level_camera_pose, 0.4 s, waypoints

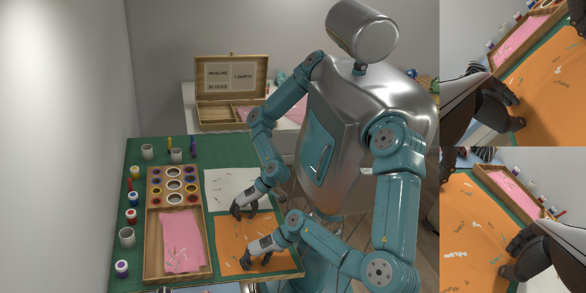R 126 921 832, 0 100 0, -99 0 -15, 28, tips 15 22 125, 21 64 126, 4 65 126. L 156 921 636, 0 100 0, 99 0 15, 30, tips 14 -26 125, 21 -65 126, 4 -76 125. Base. Camera 1696, 2 59 81, 100 -4 0
R531730458500600500401500485028t500500500i500500500m500500500 L539730409500600500599500515030t500500500i500500500m500500500 B500500500

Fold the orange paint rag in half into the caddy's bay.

R531731458500600500401500485002t502522494i500486496m500493497 L539731409500600500599500515000t504475491i499516495m500514498
